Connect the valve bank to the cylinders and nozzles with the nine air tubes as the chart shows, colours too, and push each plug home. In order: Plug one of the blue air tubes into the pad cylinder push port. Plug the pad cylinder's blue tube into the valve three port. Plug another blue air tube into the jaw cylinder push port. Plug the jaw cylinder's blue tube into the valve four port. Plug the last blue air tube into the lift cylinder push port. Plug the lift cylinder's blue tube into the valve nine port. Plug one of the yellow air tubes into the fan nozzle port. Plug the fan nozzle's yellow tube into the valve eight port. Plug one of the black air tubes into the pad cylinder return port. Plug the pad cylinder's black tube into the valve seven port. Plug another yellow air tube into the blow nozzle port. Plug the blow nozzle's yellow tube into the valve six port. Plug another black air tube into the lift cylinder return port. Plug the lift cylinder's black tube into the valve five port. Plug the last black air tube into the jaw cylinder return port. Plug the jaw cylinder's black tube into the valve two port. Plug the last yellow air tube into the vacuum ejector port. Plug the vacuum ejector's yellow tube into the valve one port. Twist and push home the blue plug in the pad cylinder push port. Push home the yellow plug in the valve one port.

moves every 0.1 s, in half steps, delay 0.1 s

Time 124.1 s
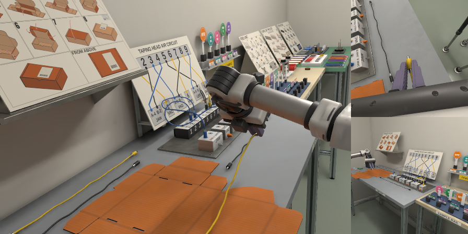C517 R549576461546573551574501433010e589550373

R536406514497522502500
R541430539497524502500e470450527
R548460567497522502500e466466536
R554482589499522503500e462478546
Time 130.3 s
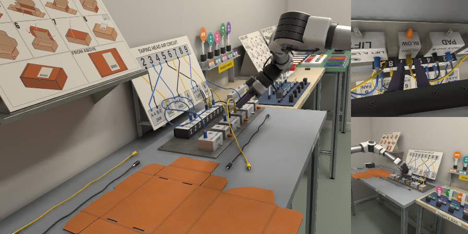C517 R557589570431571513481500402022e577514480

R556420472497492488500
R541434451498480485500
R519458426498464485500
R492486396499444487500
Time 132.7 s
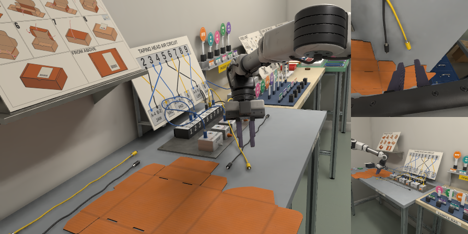C517 R541596471494587450599499487022e567513418

R503542501474498503500
R504562502465496504500
R503568501465494504500e486534591
R503554501476496502500e493522571
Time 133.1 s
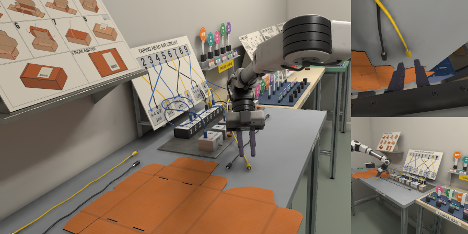C517 R542607471494574433599499490022e564520432

R500530500489498502500
R500512500
hold
hold
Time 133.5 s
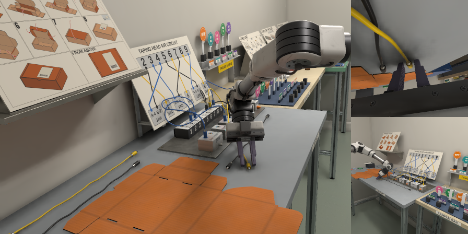C517 R542610471493570429600500491021e564522437

R500502500500500500479
hold
hold
hold
hold
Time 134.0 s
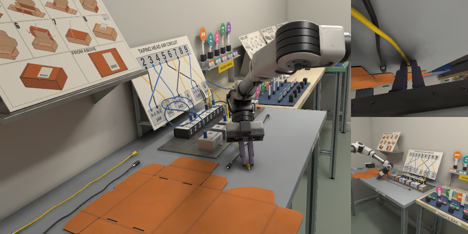C517 R542610471493570429600500491010e564522437

hold
R502492499502500499500
R501478502504500500500
R498456513509496499500
R496440528515490498500
R492428553525482499500
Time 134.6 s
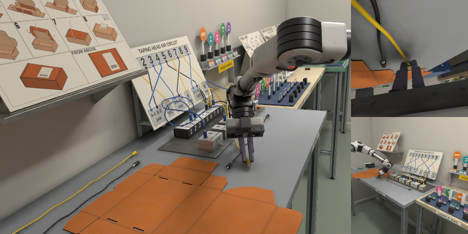C517 R542604473495573432600500493010e565517435

R488422574536474502500
R485418592544468504500
R483418602550464506500
R484418607551464507500
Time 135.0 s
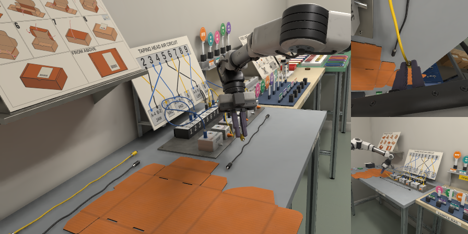C517 R539588489505589454599501512010e566511433

R483418610551464512500
R483420610551464516500
R486424610551462519500
R486436615549462525500
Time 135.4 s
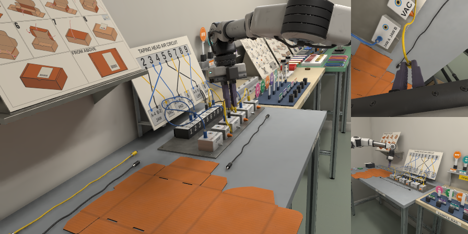C517 R536570515502600494591501541010e567507433

R486450622547462528500
R488472630546462531500
R489486636545462534500e497512539
R491496635542462536500e497518555
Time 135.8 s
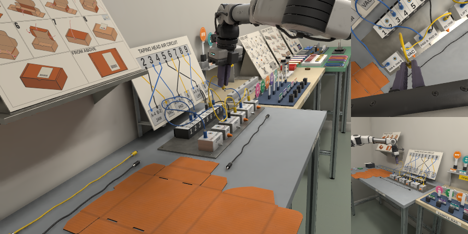C517 R533562537482596521578501562010e568505439

R493502634538462538500e503510572
R493510627534466538500
R493520615528470537500
R491540588522476529500
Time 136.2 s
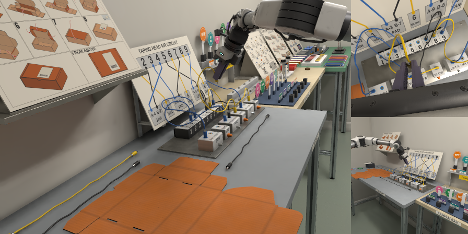C517 R532563564452580535560501580010e570507455

R490560562514484520500
R490574534506492510500
R490578515
R492562507501500502500
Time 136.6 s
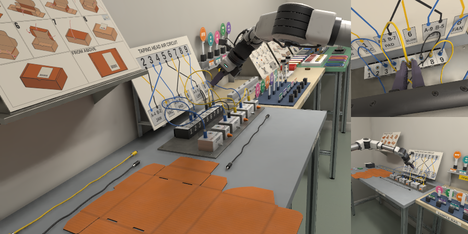C517 R530575575439571536551500586010e570515465

R495540503501500502500
R498520501
hold
hold
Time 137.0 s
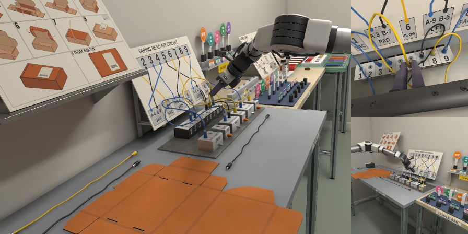C517 R529582576439570536551500586010e570518466

hold
hold
R488504507
R472512516
R458522523501500502500
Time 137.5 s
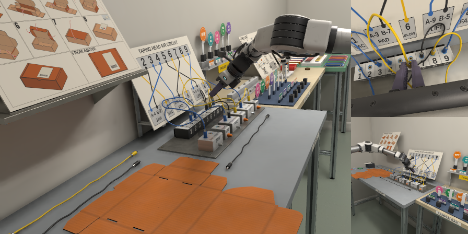C517 R527583577439570536551500586010e570520468

R454530525
R466542517503500501500
R484550509
R495548503
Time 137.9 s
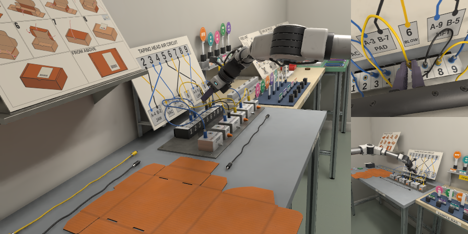C517 R519590581438570537551500586010e571527473

R500540500
R500532500
R500530500
R500532500
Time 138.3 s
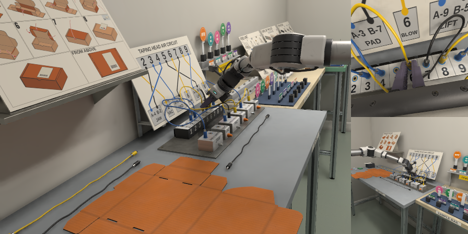C517 R519596581438569538551500586010e571531473

R500534500
hold
R499522498
R499512498
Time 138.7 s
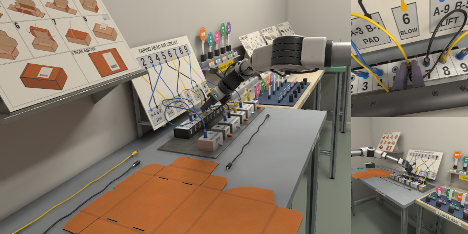C517 R519598581437568538551500586010e571532473

R500500500
R500496500
hold
hold
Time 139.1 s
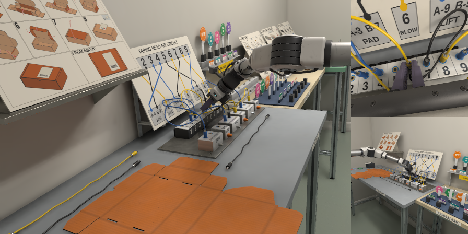C517 R519598581438570537551500586010e571531473

hold
R500496500501500502512
hold
hold
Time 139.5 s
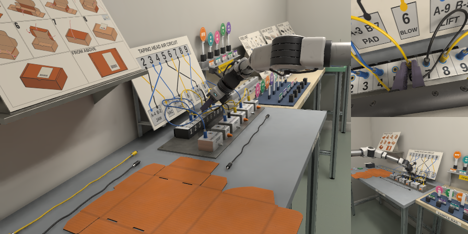C517 R519597581438569537551500586013e571531473

R499498498500500500500
R501500497
R507494496
R517480490e497474490
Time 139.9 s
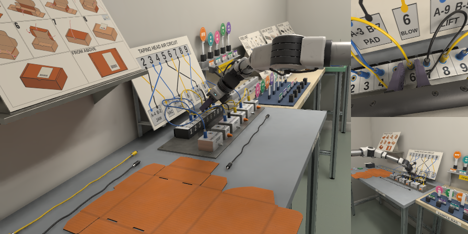C517 R520596581438569537551500586022e571530473

R533454481498500497500
R545430474497500495500
R555408468496500493500
R565398464492502491500
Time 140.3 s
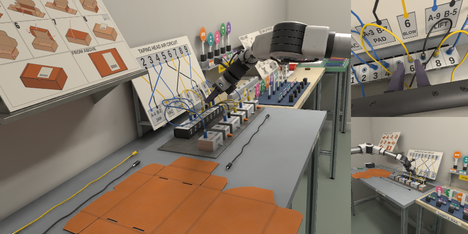C517 R528583576440571536551500586022e570519466

R572394465492504491500
R580404470495508491500
R595428479496518493500e498468462
R610452494496528498500e495488468
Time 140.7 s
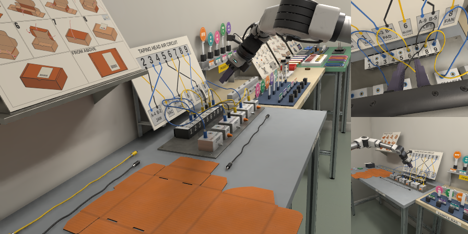C517 R544564570446576537557500582022e570507458

R626482505500538500500e496494477
R634504512501544502500
R638526514503548501500
R637538517504548502500
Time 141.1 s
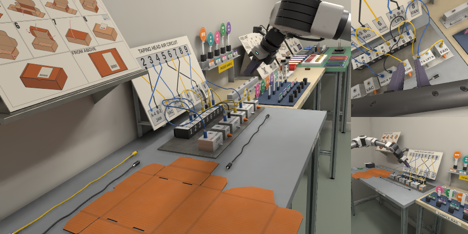C517 R571564571459575552578500562022e570506455

R635546516504548502500
R635550516503548501500
R633552517504550500500
R633552517504550500500e500534532
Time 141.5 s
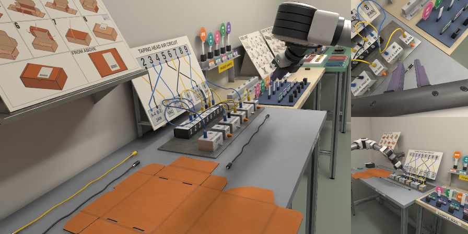C517 R599574575478573565595500532022e569513458

R631552518504548500500e505532541
R631552518504546500500e506540545
R625554515504542500500e512544553
R615554514503534501500
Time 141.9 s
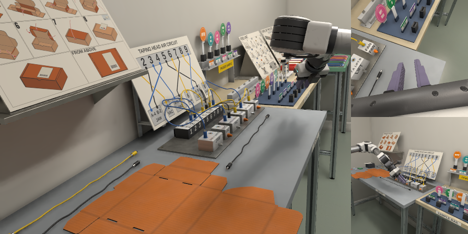C517 R626585578500571570600500500022e570521468

R595554512502522499500
R573550510502512499500
R548538507
R530524503500502500500
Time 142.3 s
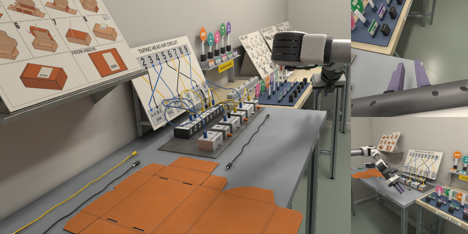C517 R642595580508570570599500488022e574530478

R513510502
hold
R500500500
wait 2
B505504500
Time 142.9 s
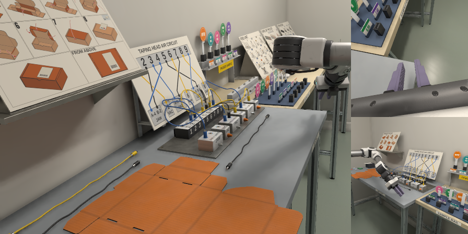C517 R644596580508571570599500488022e574532479

B513511500
B524520500
B532527500
B539533500
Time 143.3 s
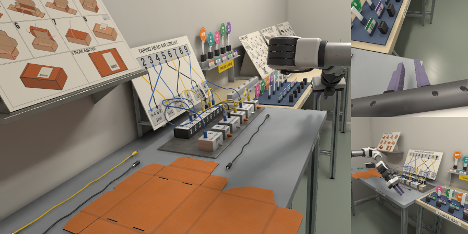C517 R636596579508571570599500488022e563532477

B544537500
B548540500
B549541500
B547539500
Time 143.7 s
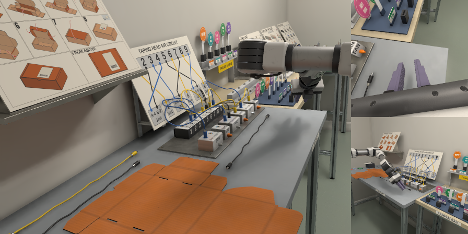C517 R612596575508571570599500488022e539532473

B543536500
B537531500
B530525500
B521518500
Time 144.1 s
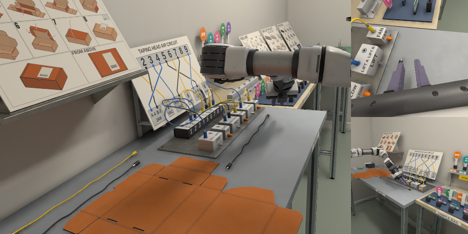C517 R589596571509571570599500488022e518532470

B511510500
hold
hold
hold
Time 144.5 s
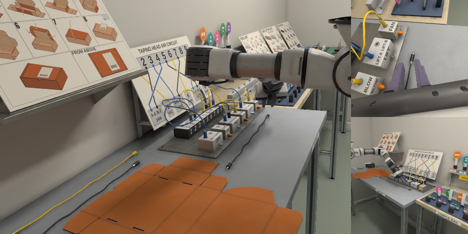C517 R584596570509571570599500488022e514532469

hold
hold
hold
hold
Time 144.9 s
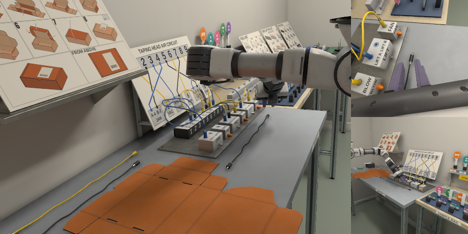C517 R584596570508571570599500488022e515532469

R501512509500504500500
R501526518500510500500
R504544530500518500500
R505554536500522500500
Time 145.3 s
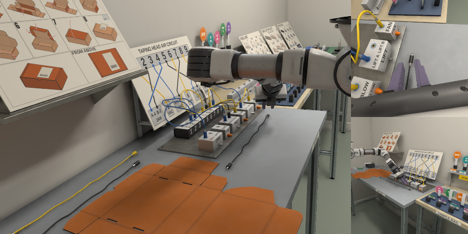C517 R585601573513571569598500481022e515534470

R504552535500520500500e512512521
R503542526500514500500e510508522
R503528517
R502516508
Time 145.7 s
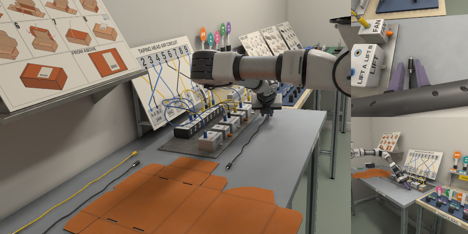C517 R585610579520571568596500471022e518537475

hold
R500502500
hold
R500502500500500500478
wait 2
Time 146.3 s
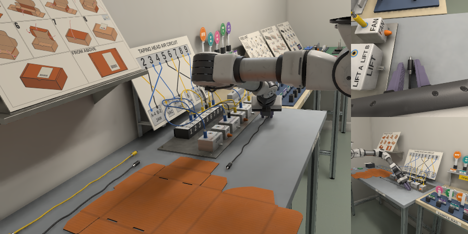C517 R586611579520571568596500471022e518538475

hold
R503500501
hold
hold
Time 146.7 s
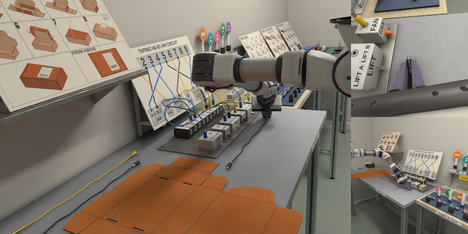C517 R586611579520571568596500471010e518538475

hold
R500492500
R503480501
R517466502497508499500
R539460503496518500500e518436522
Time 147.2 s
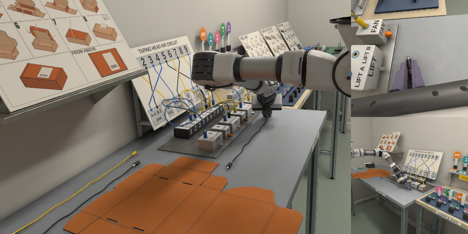C517 R587607580522571567595500469010e518534475

R570460505492532502500
R596464506490546506500
R613470511488554507500
R615474514489556509500
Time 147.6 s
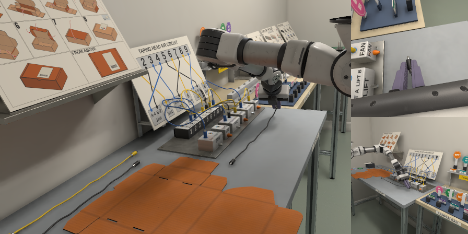C517 R601601581534575556585500447010e529518486

R598480512486556513500
R571482510482556520500
R525482511475552533500
R481482511471546545500
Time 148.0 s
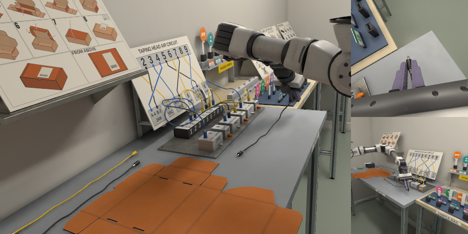C517 R619596584542585531558501419010e541523498

R445482513472542556500
R425482514472542563500
R416484514478540569500
R415482513481538571500
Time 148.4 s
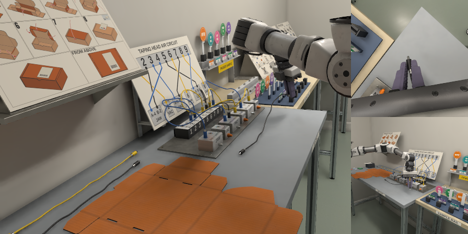C517 R606592587504600502527501404010e560518507

R413484514487538573500
R414484515492538574500
R413488514498538573500
R415488513503536568500e517492502
